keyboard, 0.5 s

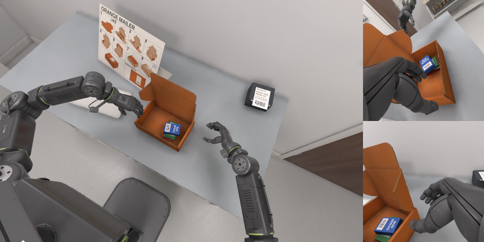R 123 681 238, -74 60 31, 34 -7 94, 44, tips 13 11 104, 18 67 106, 3 68 105, -10 68 102, -24 70 92. L -198 701 324, 2 100 -6, -99 3 14, 50, tips 12 -6 105, 18 -68 105, 3 -70 105, -10 -69 102, -23 -71 92. Base. Camera 851, 2 92 39, 100 -2 0

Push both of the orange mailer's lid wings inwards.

R> a14 f6 w46 q9 j13 L> a20 r5 w74 k32 q19 l8 x7 thumb 0 -2 0 index 0 -1 0 middle 0 2 0
